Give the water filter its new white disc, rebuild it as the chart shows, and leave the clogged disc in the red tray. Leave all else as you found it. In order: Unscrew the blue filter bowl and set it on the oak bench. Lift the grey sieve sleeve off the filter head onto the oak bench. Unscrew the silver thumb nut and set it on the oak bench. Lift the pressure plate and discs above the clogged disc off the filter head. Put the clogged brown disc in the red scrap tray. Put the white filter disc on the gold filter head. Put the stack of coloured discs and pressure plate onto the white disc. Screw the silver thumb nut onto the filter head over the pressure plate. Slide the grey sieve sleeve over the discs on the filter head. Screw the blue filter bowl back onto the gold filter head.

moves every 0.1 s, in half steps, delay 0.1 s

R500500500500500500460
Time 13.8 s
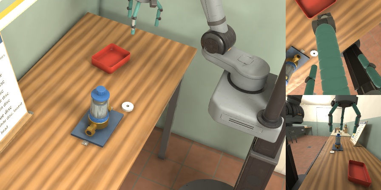C542 R530778668500600500540500592128e575687634

R495500485500510500460
R485500463500524500460
R474500436500534500460
R466500415501538499460
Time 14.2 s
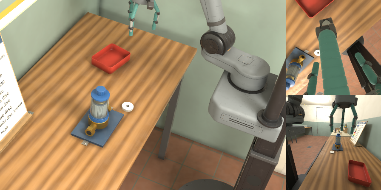C542 R528779663500600500550500587110e575687632

R463500404501538499460
R461500403500536500460
R463502407499536501500
R463502407497538500500
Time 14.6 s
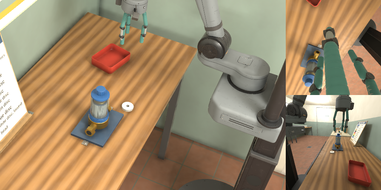C542 R520779642500600501572500569073e571685620

R463502404499538499500
R461502403500536500500
R461504403500536500500
R463504404500538500500
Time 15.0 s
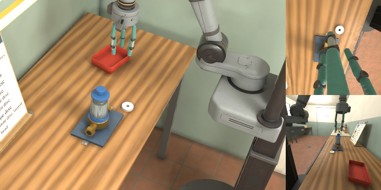C542 R512779621500600500588499547056e566686609

R463506404499538501500
R460506404500536503500
R463508407500536500500
R464512408500538500500
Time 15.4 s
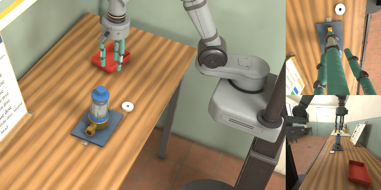C542 R502781598501600500599499517056e558689594

R469516424499538501500
R479518446499536501500
R489514471499528501500
R494506489
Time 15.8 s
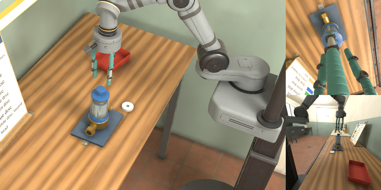C542 R498784586501600500600499493056e553691587

R499502499
hold
hold
R497510497500510500500
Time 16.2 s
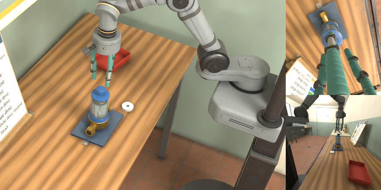C542 R497784585500600500600500490056e553692586

R491528489500524500500
R491546489500534500500
R494554495501538501500
R499548499501538501500
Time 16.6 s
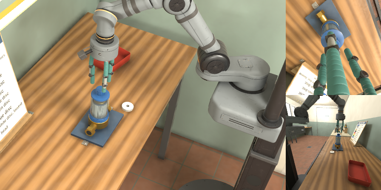C542 R496792584501600500596499472056e550694585

R500532500500536500500
R500516500500526500500
R500506500
hold
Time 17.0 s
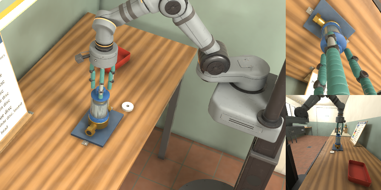C542 R496798584501600500587499451056e547696584

hold
R500500500500500500469
hold
hold
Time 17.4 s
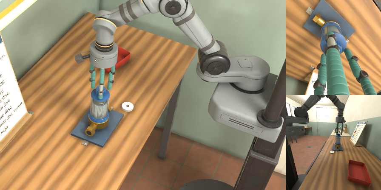C542 R496798584501600500587500451053e547696584

hold
hold
hold
hold
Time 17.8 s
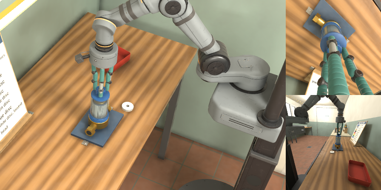C542 R496798584501600500587500451035e547696584

hold
hold
hold
R501500501500490500500
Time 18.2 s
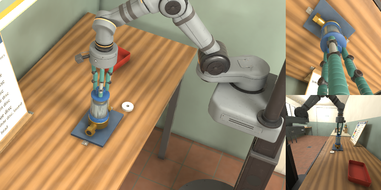C542 R495798584500600500587500451034e547696584

R501500501500448500500
R501500501500406500500
R501500501500388500500
R501500501500384500500
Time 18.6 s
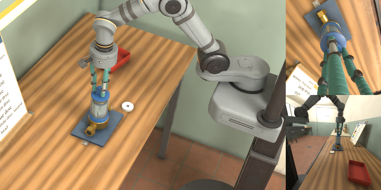C542 R495798584500600500600500494034e547696585

R501500501499386499500
R501500501499386499500
R501500501499386499500
R501500501499388499500
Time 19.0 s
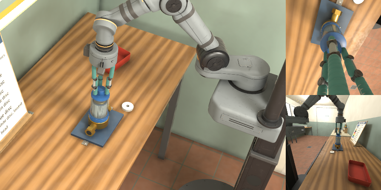C542 R495798583500600501561500579034e547696587

R501500501499386499500
R501500501499386499500
R501500501499388499500
R501500501499386499500
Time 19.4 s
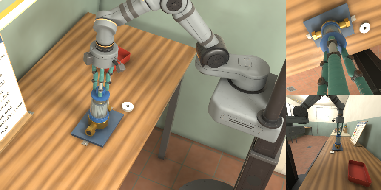C542 R495798583499600500492500600034e547696589

R503500503499386499500
R503500503500386497500
R503500503500386497500
R503500503500384497500
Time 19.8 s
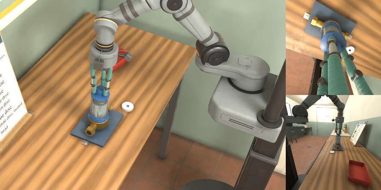C542 R495797583500600500420500560034e548697591

R503500503500384500500
R503500503500386500500
R503500503501388499500
R503500503501386499500
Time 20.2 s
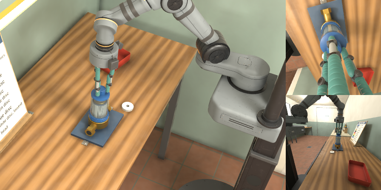C542 R495797583500600500402500479034e548697593

R503500503501386499500
R503500503501398499500
R503500503501438499500
hold
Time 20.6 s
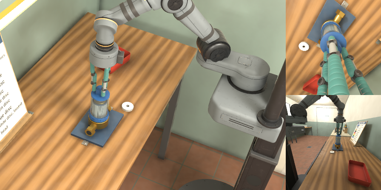C542 R495797583500600500445500417034e548698594

hold
R503500503501502499512
R503500503500504500500
R501500501500514500500
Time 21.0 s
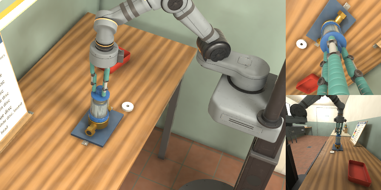C542 R496797583500600500448500415036e548698594

R499500499500552500500
R497500497501590499500
R499500499501610499500
R499500499500618500500
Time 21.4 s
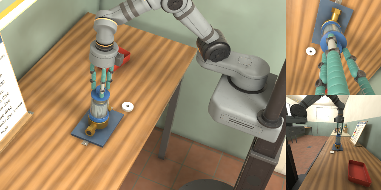C542 R495797583500600500415500447046e548698594

R500500500500618500500
R500500500500620500500
R500500500500618500500
R500500500500620500500
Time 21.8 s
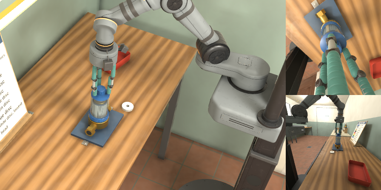C542 R495797583500600500406500533046e548697592

R500500500500618500500
R500500500500620500500
R500500500500618500500
R500500500501618499500
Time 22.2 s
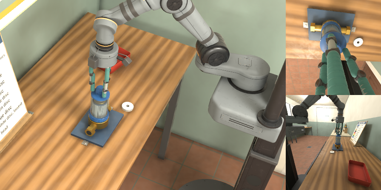C542 R495797584500600499466500594046e548696591

R500500500501620499500
R500500500500620500500
R500500500501618501500
R500498500501618501500
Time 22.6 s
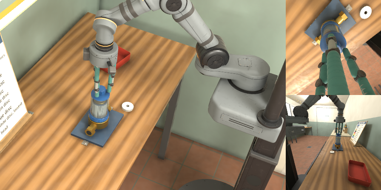C542 R495797584500600499551500586046e547696589

R500500500500618500500
R500500500500620500500
R500500500500620500500
R501500499500618500500
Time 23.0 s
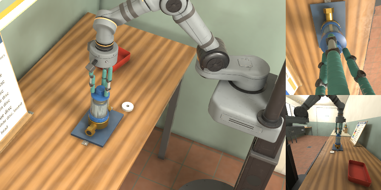C542 R495797584500600500599500515046e547696586

R500500500500620500500
R500500500501618499500
R500500500501618499500
R500500500500610500500
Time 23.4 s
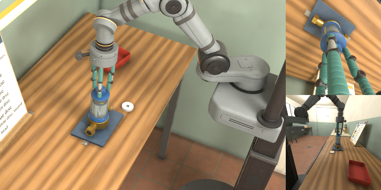C542 R496797584500600499566499425046e548696583

R500500500501570501500
hold
hold
R500500500500500500500
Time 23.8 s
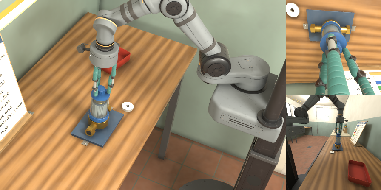C542 R496797584499600500540500408046e548696582

R500500500
hold
R500500500500498500482
R500500500500496500500
R500500500500486500500
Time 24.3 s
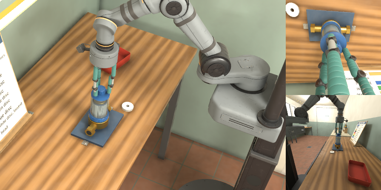C542 R496797583499600500540500408045e548696582

R500500500500450500500
R500500500500412500500
R500500500500388500500
R500500500500382500492
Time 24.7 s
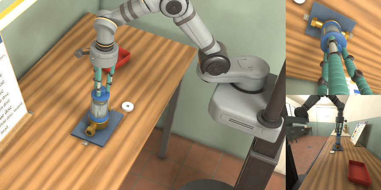C542 R495797583499600500583500445035e548696584

R500500500500380500500
R500500500500382500500
R500500500500382500500
R500500500500382500500
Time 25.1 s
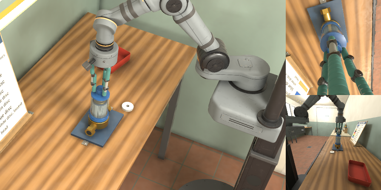C542 R495797583500600500595500530034e548696587

R500500500500382500500
R501500501500382500500
R501500501500382500500
R501500501500382500500
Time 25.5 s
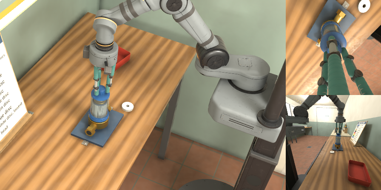C542 R495797583500600500538500593034e548696589

R501500501500380500500
R501500501500380500500
R501500501500382500500
R501500501500382500500
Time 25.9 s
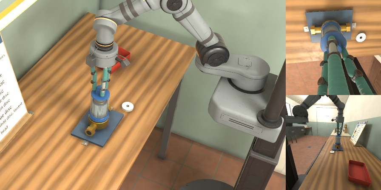C542 R495797583500600500461500592034e548696590

R501500501500380500500
R501500501500382500500
R501500501500380500500
R501500501500382500500
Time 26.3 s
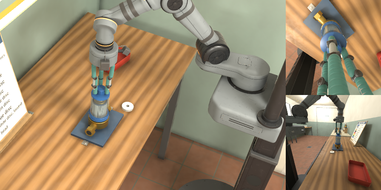C542 R495797583500600500404500528034e548697592

R501500501500382500500
R501500501500382500500
R501500501500382500500
R500500500500390500500
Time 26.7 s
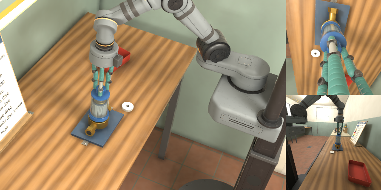C542 R495797583500600500424500435034e548698594

R500500500500430500500
R500500500500474500500
hold
hold
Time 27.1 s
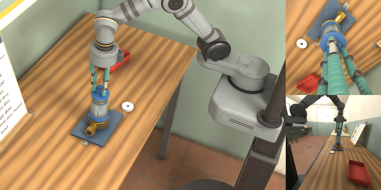C542 R495797583500600500448500415034e548698594

R500500500500504500512
R500500500500514500500
R500500500500552500500
R500500500500590500500
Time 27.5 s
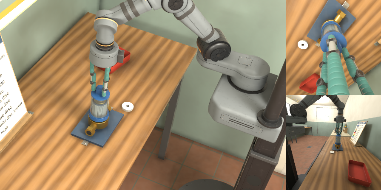C542 R495797583500600500440500420044e548698594

R500500500500610500500
R500500500500618500500
R500500500500620500500
R500500500500622500500
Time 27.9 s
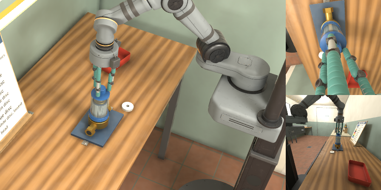C542 R495797584500600500401500490046e548697593

R500500500500620500500
R500500500500620500500
R500500500500620500500
R500500500500620500500
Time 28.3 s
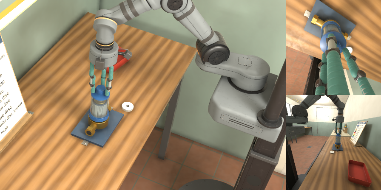C542 R496797584500600500430500572046e548697592

R500500500500620500500
R500500500500618500500
R500500500500618500500
R500500500500620500500
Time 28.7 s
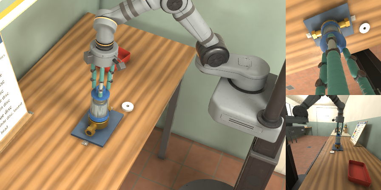C542 R495797584500600499523501597046e548696590

R500500500500618500500
R500500500500618500500
R500500500501620499500
R500500500501620499500
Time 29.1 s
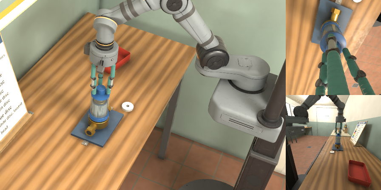C542 R496797584500600499585501553046e548696588

R499500499501620501500
R500500500501620501500
R501500499500618500500
R500500500501610499500
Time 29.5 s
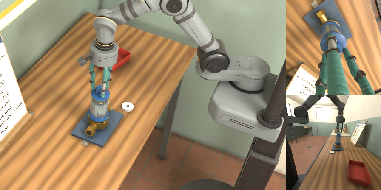C542 R495797584500600500594500466046e548695586

R500500500501570499500
hold
hold
hold
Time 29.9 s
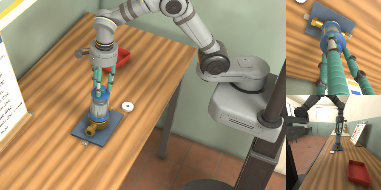C542 R496797583500600500572500431046e548696584

R500500500500496500482
R500500500500486500500
R500500500500450500500
R499500501500410500500
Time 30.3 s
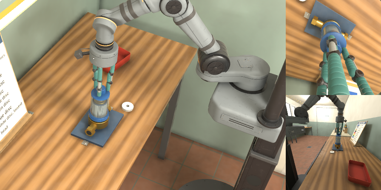C542 R495797583500600500583500444035e548696584

R500500500500388500500
R500500500499382501500
R500500500500380500492
R500500500500380500500
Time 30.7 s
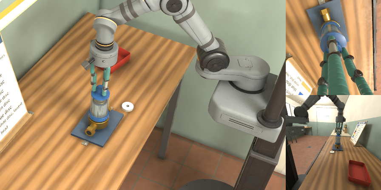C542 R495797583500600500596500526034e548696587

R500500500500380500500
R500500500500380500500
R500500500500380500500
R501500501500380500500
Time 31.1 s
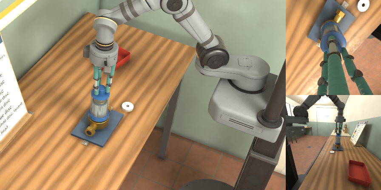C542 R495796583500600500550500587034e548696588

R501500501500380500500
R500500500500380500500
R500500500500382500500
R501500501500380500500
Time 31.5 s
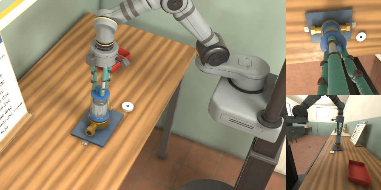C542 R495796583500600500464500593034e548696590

R501500501500380500500
R501500501500380500500
R501500501500380500500
R501500501500380500500
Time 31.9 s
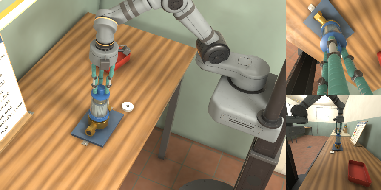C542 R495796583500600500405500530034e548697592

R501500501500380500500
R501500501500382500500
R501500501500382500500
R501500501500388500500
